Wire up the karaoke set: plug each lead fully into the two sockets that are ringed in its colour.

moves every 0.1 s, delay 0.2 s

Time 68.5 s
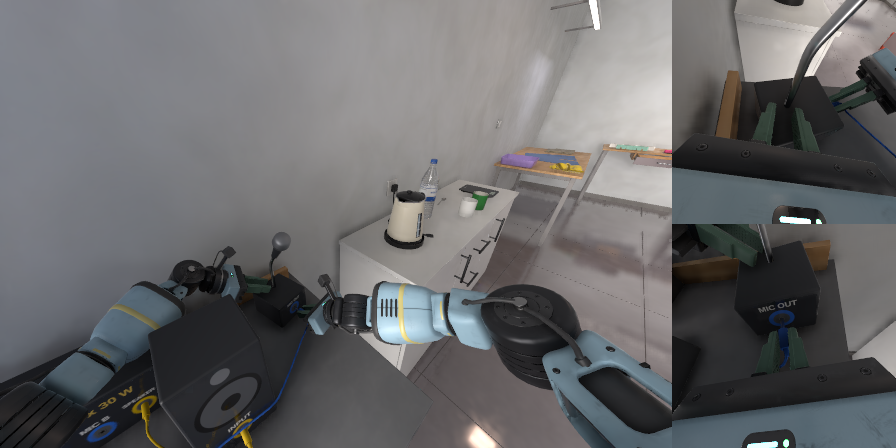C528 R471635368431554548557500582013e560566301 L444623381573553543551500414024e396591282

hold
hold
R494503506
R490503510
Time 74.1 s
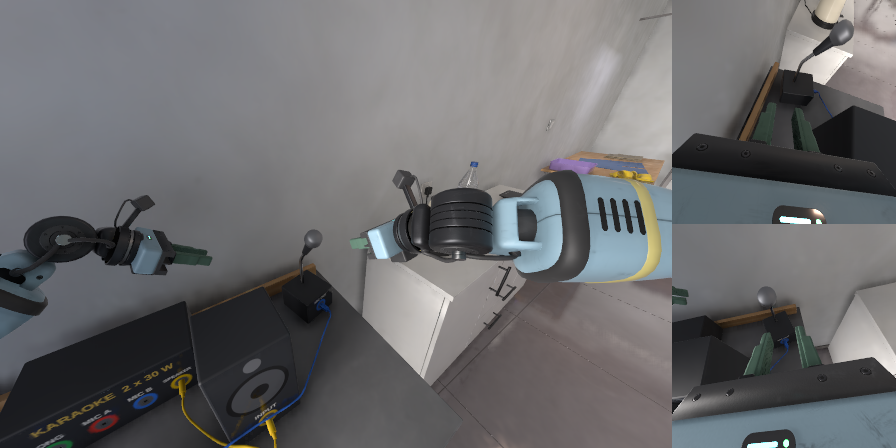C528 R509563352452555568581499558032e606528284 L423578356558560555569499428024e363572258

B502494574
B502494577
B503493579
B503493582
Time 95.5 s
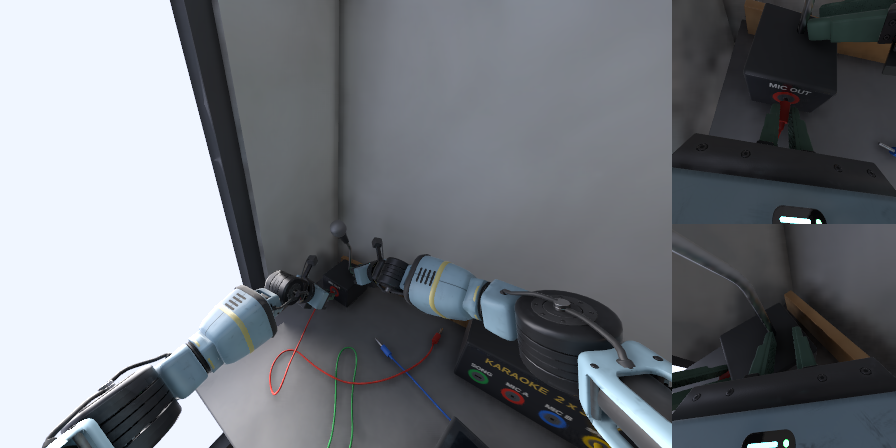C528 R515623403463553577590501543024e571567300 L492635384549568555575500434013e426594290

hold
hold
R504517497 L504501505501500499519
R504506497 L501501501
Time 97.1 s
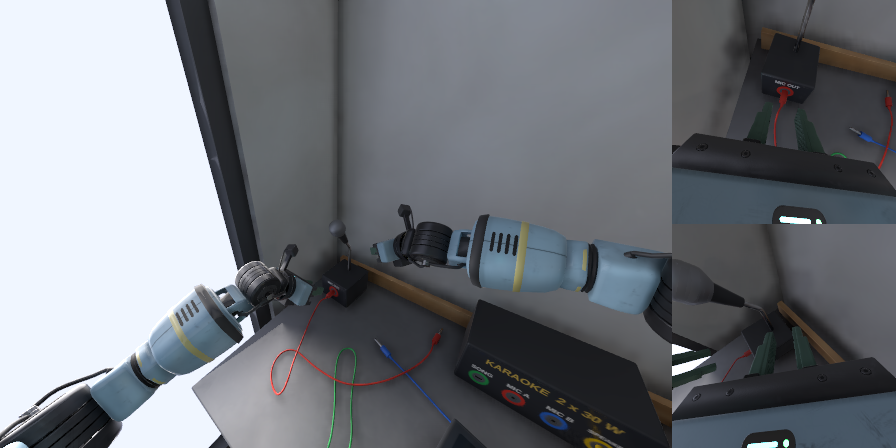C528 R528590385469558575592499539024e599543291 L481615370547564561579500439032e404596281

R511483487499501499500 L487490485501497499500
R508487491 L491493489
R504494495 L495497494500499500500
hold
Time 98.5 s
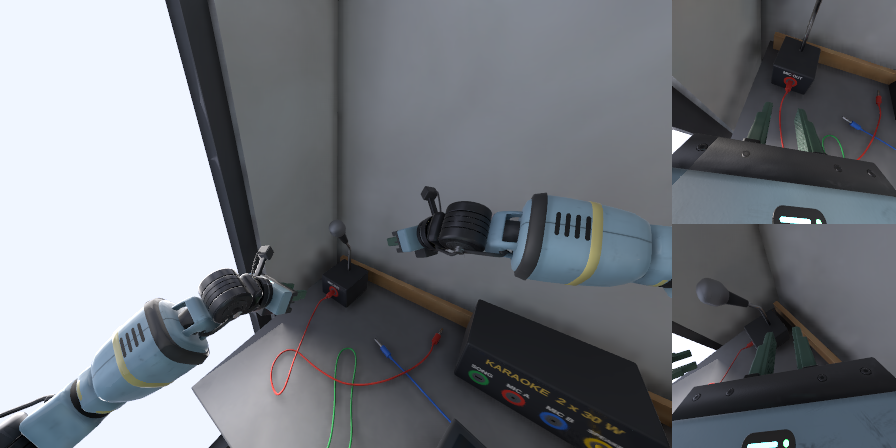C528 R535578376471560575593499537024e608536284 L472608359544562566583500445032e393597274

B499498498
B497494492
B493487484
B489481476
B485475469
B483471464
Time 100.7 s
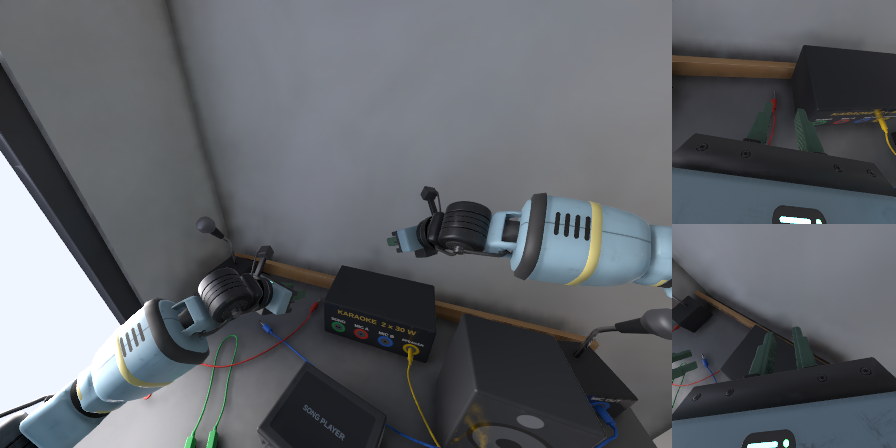C528 R535578376471560575593499537024e608536284 L472608359544562566583500445032e393597274

hold
L501506505497501502500
L502513510494503504514
L502520516492505506500
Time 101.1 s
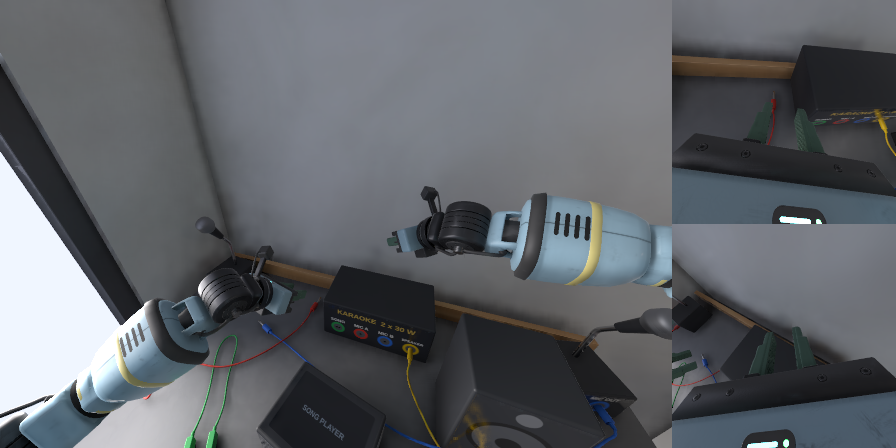C528 R535578376471560575593499537024e608536284 L472608360544562565583500444032e393597274

L502525520490506507500
L503528522489506508500
L503529521489506508500
L503528517492505507500
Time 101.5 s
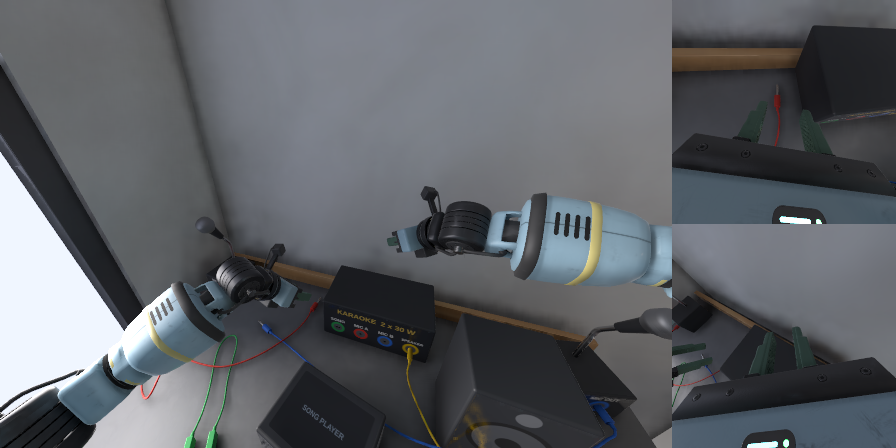C528 R535578376471560575593499537024e608536284 L473617367541574553579500438046e399593280

L504526513495503505500
L504522509497502502500
L503517505499501501500
L501510502
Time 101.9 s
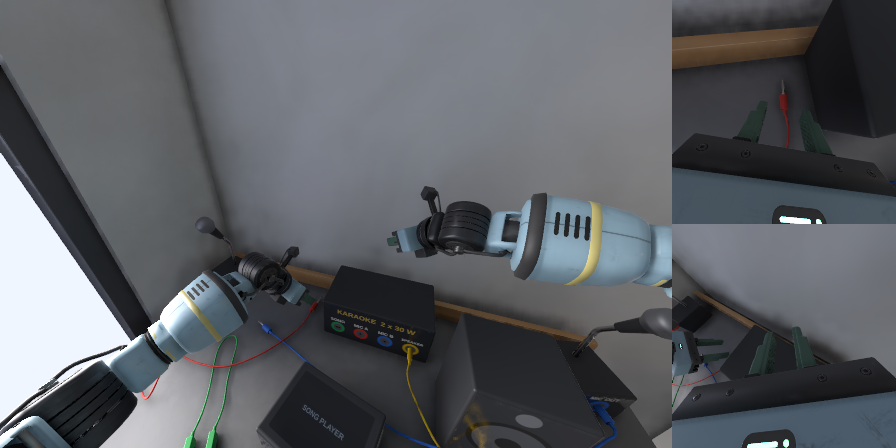C528 R535578376471560575593499537024e608536284 L474629374538583542575500433046e410590287

hold
hold
hold
hold
hold
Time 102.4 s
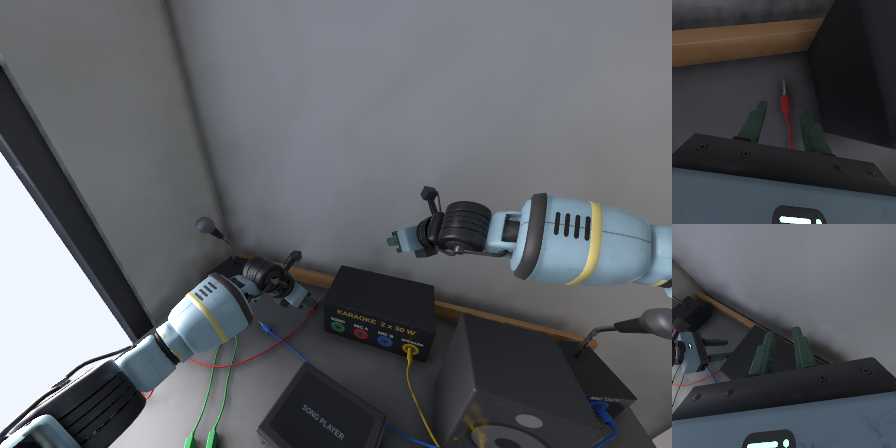C528 R535578376471560575593499537024e608536284 L475633375537583542574500433046e412590288

hold
L504506503502501498485
L507512506505503495500
L509519506506504494500
L508522506506504495500
L505520503503503497500
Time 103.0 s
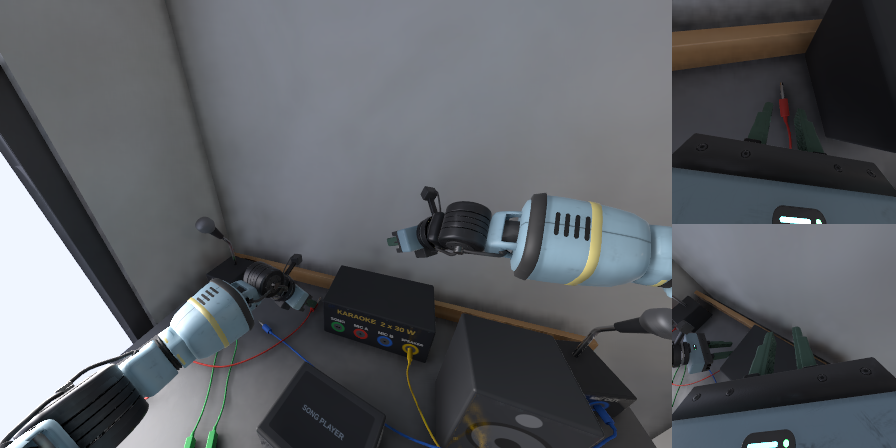C528 R535578376471560575593499537024e608536284 L477636377542579544572500431031e413592287

L502515501
L501509500
L501504500501500500500
L500503500
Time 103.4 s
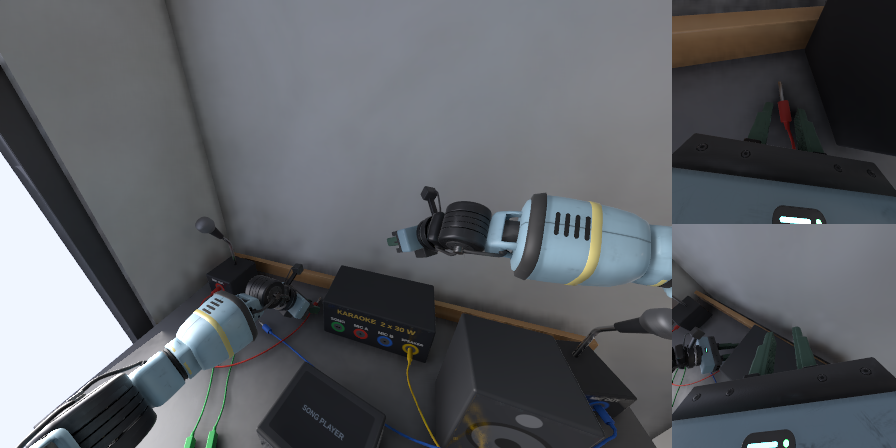C528 R535578376471560575593499537024e608536284 L479643378547576545570500429031e416595286

hold
L500503500499500500469
hold
hold
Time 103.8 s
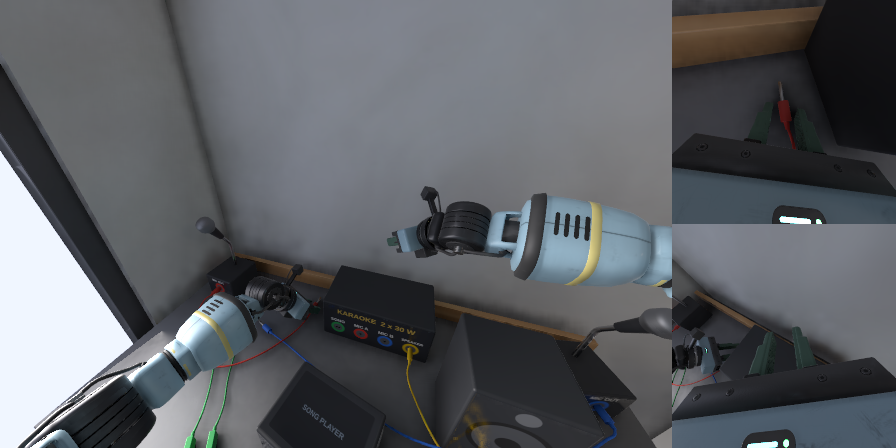C528 R535578376471560575593499537024e608537284 L479643378547575546570500428031e416596285

hold
hold
hold
L502492499
L502480498
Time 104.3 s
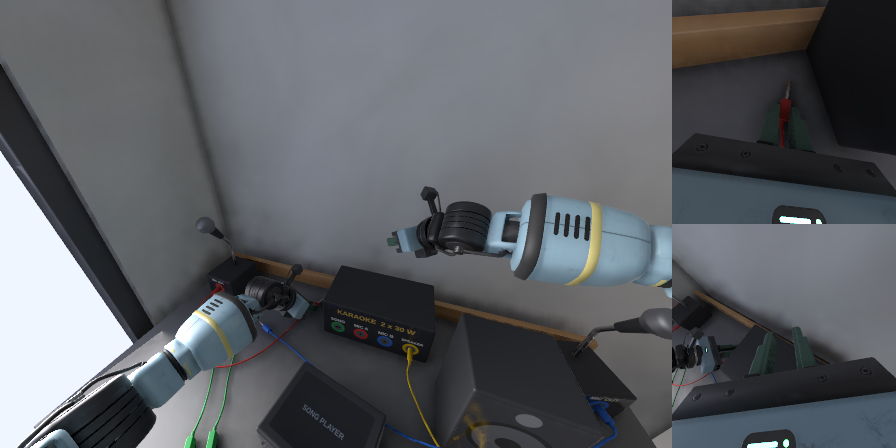C528 R535578376471560575593499537024e608537284 L478643378547575546570500429014e416596285

L501464499
L501456498
L502450496501499501500
L503449494501498501500
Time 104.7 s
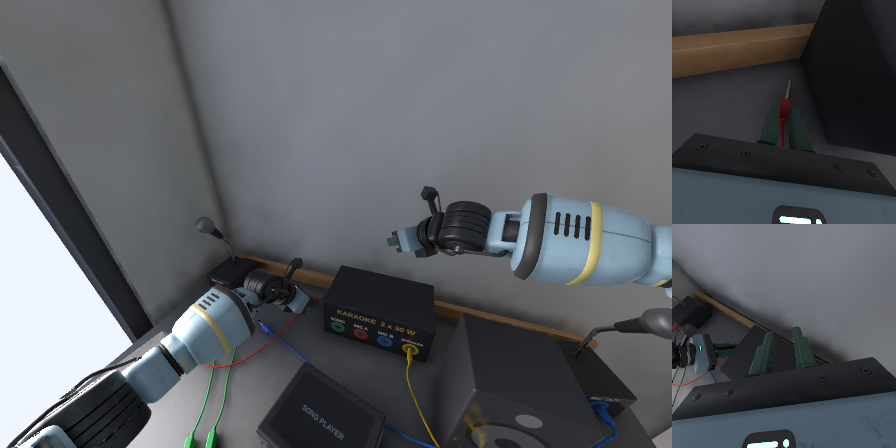C528 R535578376471560575593499537024e608536284 L479636377547575546570500429014e414593286

L505449490501497501500
L508451486501497501500
L512457478502495502500
L516463472503493503500
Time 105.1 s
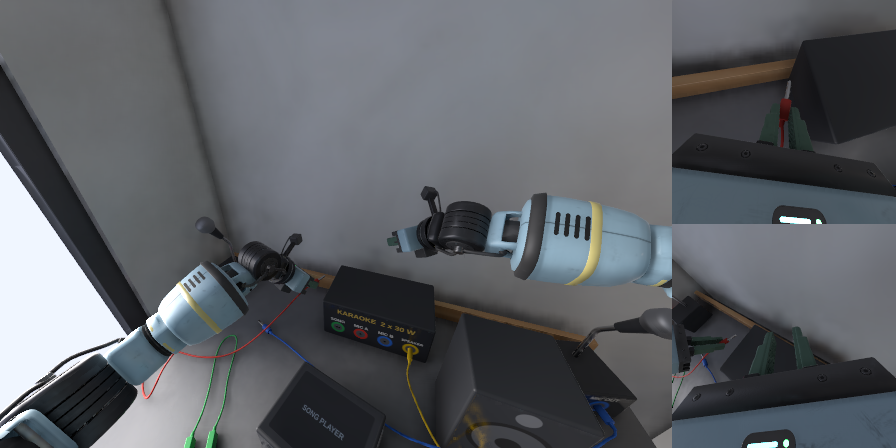C528 R535578376471560575593499537024e608536284 L480614375545575548572502431014e409587289

L520474465503491504500
R499501500 L523482461503490505500
R496509502498500499500 L524492458504489505500e517507502
R492518504496501498500 L524501458504489505500
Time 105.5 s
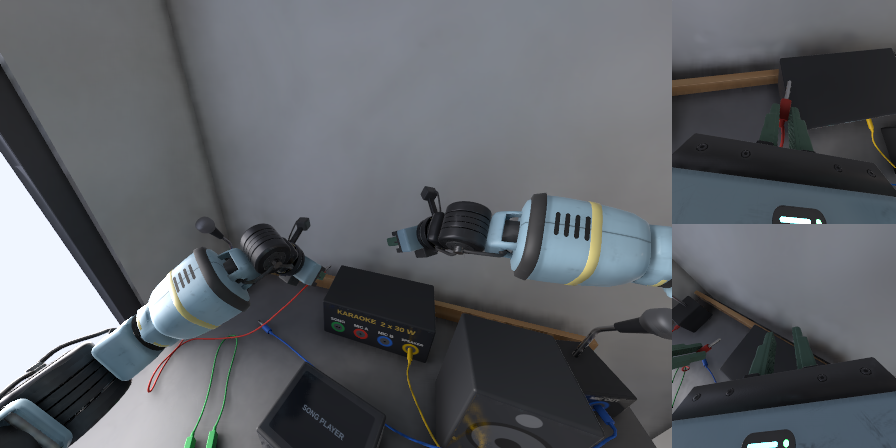C528 R535578376471560575593499537024e608536284 L487598363537575555578507438014e408583290

R487529506494501498500 L523511458503489505500e522505503
R483536507492501498500 L523518460503490505500e519493507
R482539507491502497500 L521524465502491505500e517486510
R482539506492502497500 L518528468502492505500e519484510
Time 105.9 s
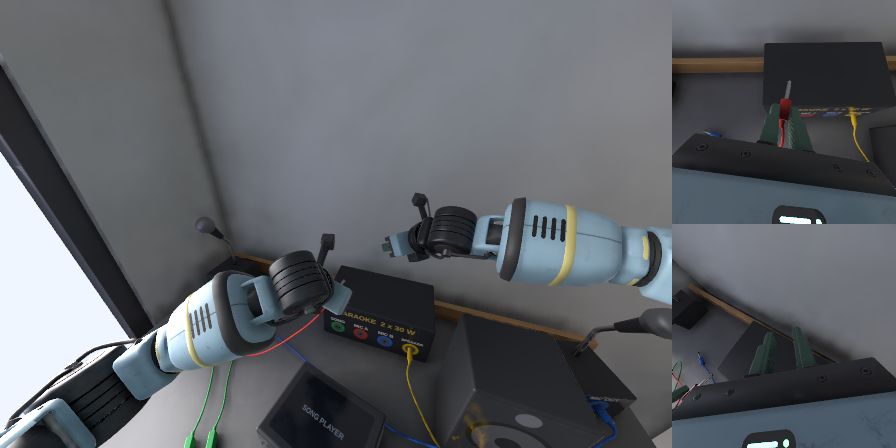C528 R532586377472564572593499537024e603538288 L497597345521573564586517452014e416586291

R487536505494501498500 L515528475501493504500e518486508
R493530503496501499500 L512526483501495502500e516488507
R497523501 L508523491500497501500e511489506
R498517500 L505518496500498501500e508491504
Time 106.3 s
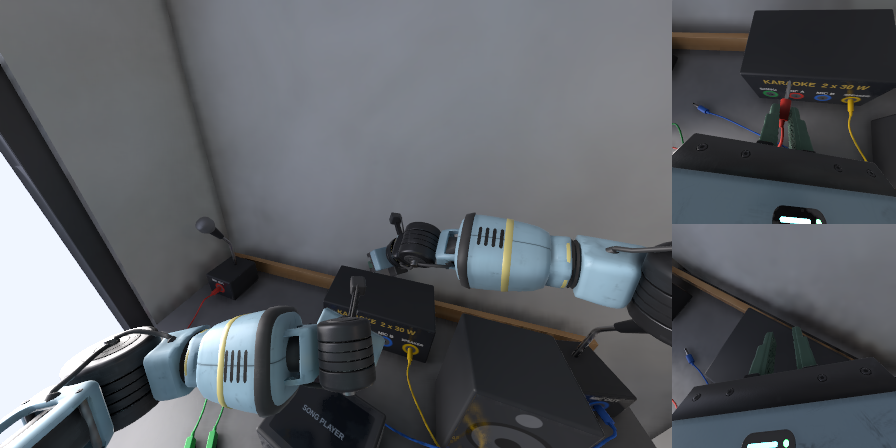C528 R525602380476573564594500535024e592544294 L505609331508572569590524464014e424580295

R499508500 L503508500e504494502
R500503500 L501503500
hold
R500500500
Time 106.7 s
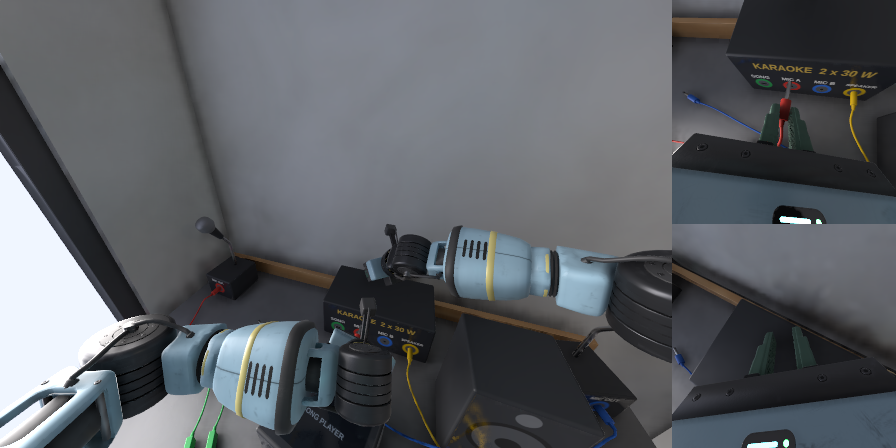C528 R524610381477574563594500534024e590548295 L507616329505572570591526467014e428576297

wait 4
R500499500
hold
hold
hold
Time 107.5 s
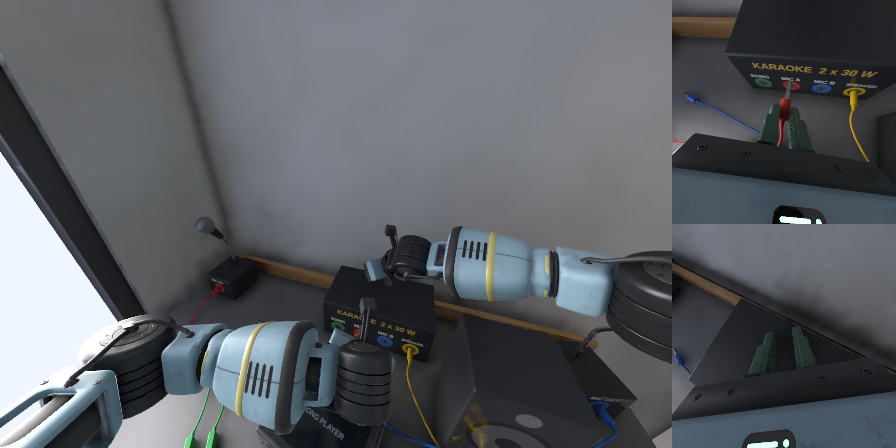C528 R524610380477574563594500534024e590548295 L507616328505572569591526467014e428576297

R500503500
R500507500
R499510500
R499509500
R500509500
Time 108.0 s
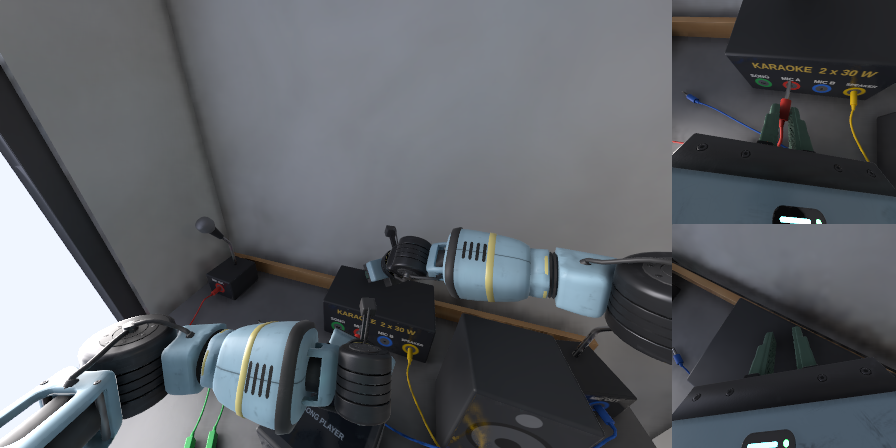C528 R524611381477574563594500534024e590549295 L507616328505572569591526467014e428576297

R500512500
R500514500
hold
hold
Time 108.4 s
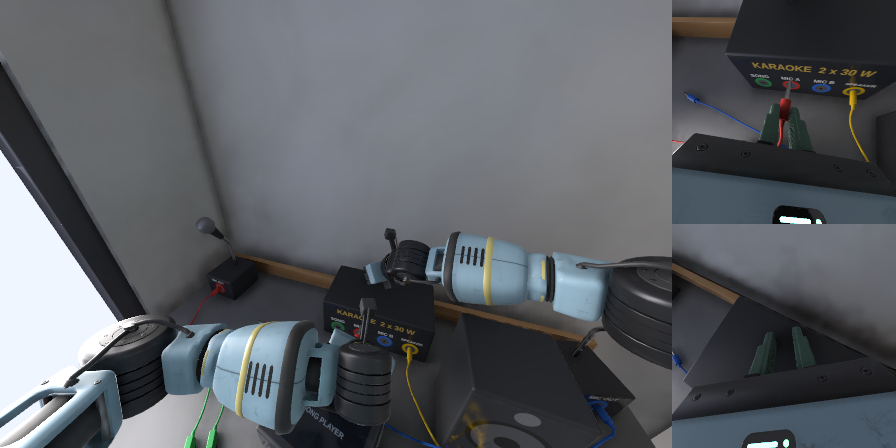C528 R524612381476573564594501534024e590550296 L507616329505572569591526467014e428576297

R500515500 L502501512e501491503
R500516500 L503504521e503485505
R500517500 L503513519e503493503
L502524511e502507498
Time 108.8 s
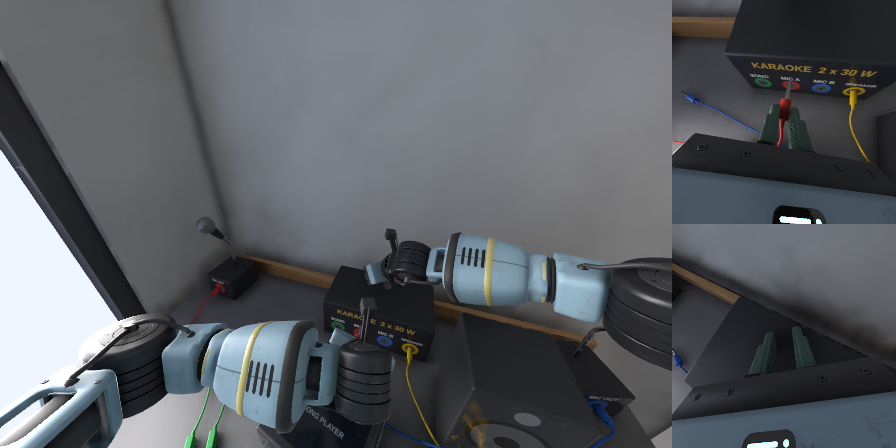C528 R524612381476573564594501534024e590550296 L507616330505572569591526467014e428575298

L501529506e502513496
L500528504
L500523502
L500516502
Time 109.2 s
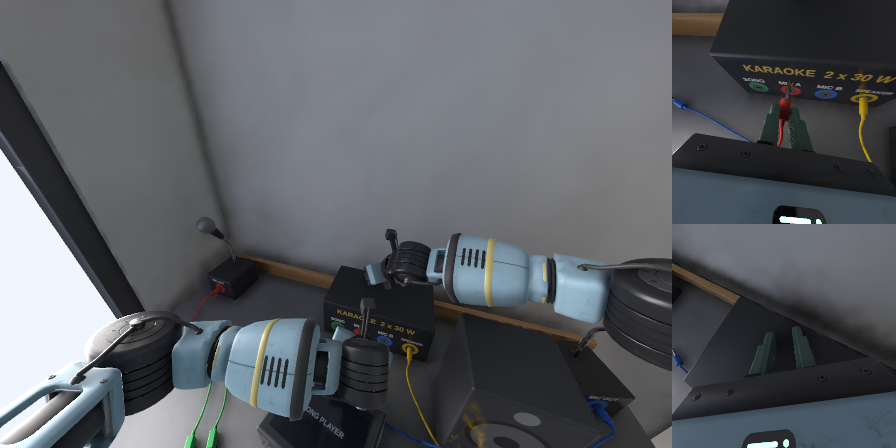C528 R524612381476572565594501534024e590550296 L508625335505572569591526467014e429576298

L500509502
hold
L500501501
L500501501500500500500
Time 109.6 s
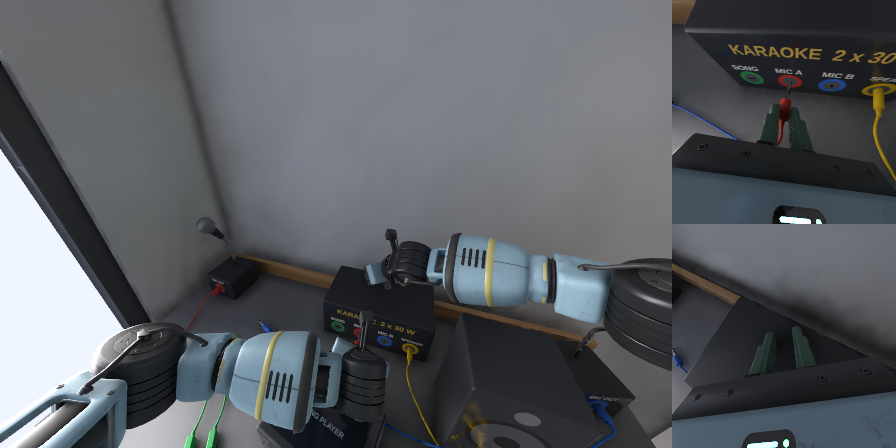C528 R524612381476572565594501534024e590550296 L508632336505572569591526467014e430580296

R500518500
hold
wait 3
L500501504
hold
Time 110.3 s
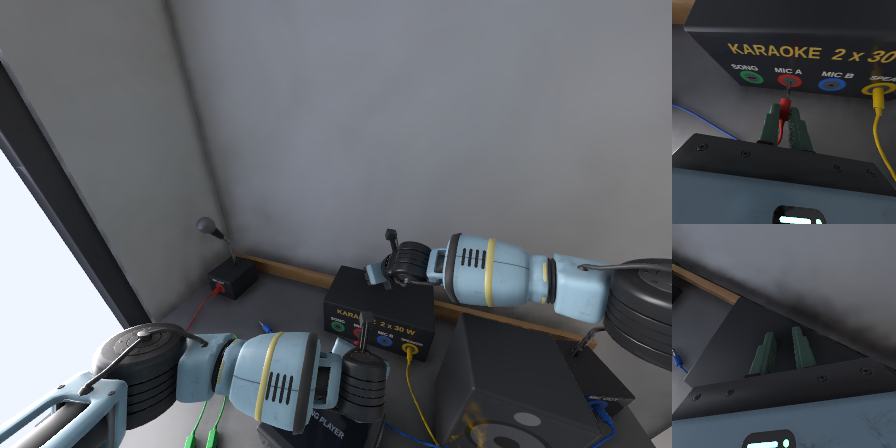C528 R524612381476572565594501534024e590551296 L508632335505572570591526467014e430580296

hold
hold
L500505503e501497501
L501508505e503496502
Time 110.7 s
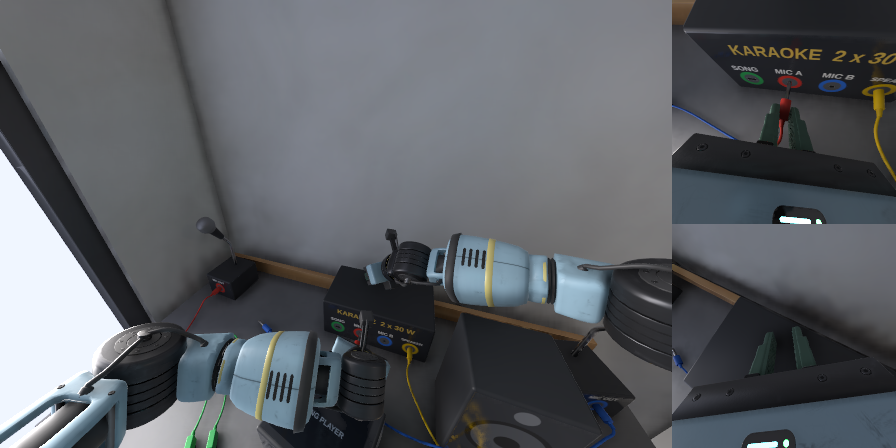C528 R524612381476572565594501534024e590551296 L508632336505572570591526467014e430580296

L501508506e503495502
L501507506e503495502
L500505506e502496501
L500505505
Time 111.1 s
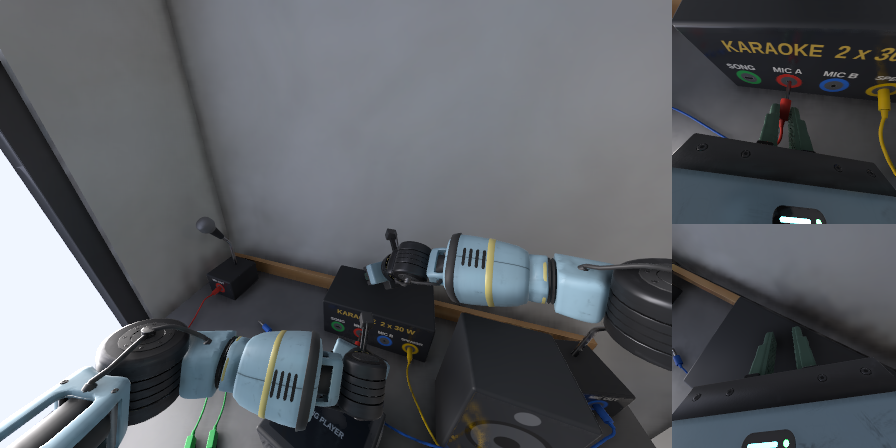C528 R524612381476572565594501534024e590551296 L509635337505572570591526467014e431578297

L501504507
L502503507
L502501507
L502501506
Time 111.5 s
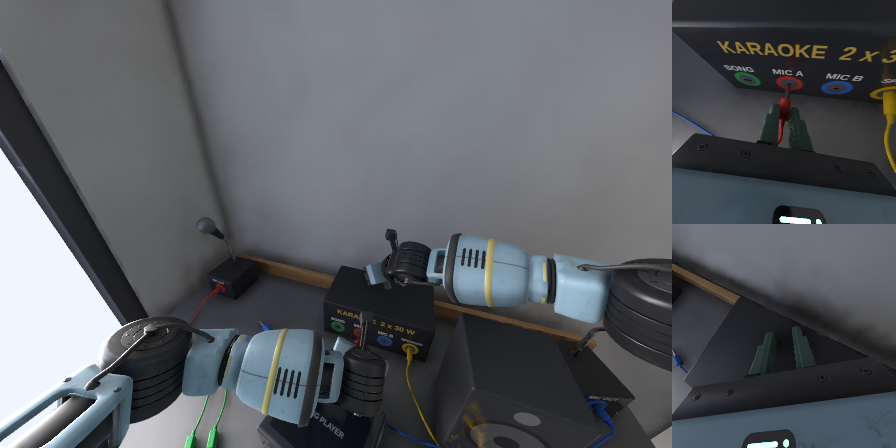C528 R524612381476572565594501534024e590551296 L509636339505572570591526467014e432578297

L502501505
L501501503
hold
hold
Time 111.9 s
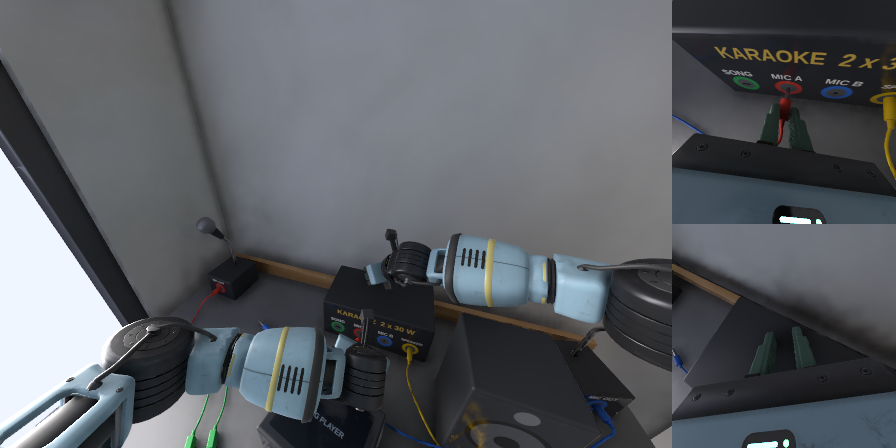C528 R524612381476572565594501534024e590551296 L509636340504572569591526467014e432577297

L503501508
L505501514
L506501517
R500519500 L505501518
L506501520
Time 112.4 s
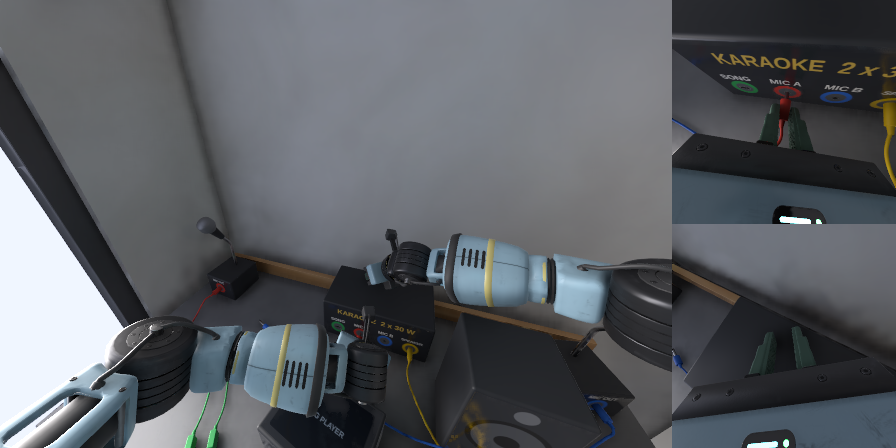C528 R524612382476572565594501534024e591551296 L510636342504573569591526467014e434577298

L505501518
L504501514
hold
R500520500
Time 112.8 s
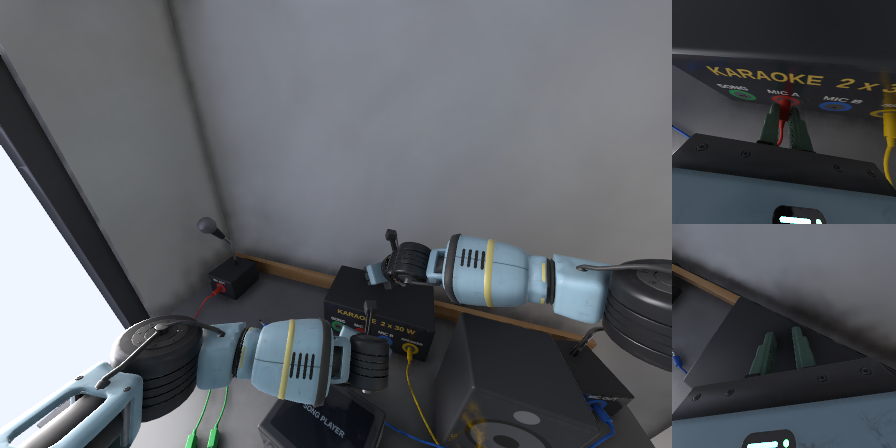C528 R524612382476572565594501534023e591551297 L512636346504573568591526467014e436577298

hold
R500519500 L504501513503501498518
R500512500 L502501507
R501504500 L497504495
R501493499 L496502493
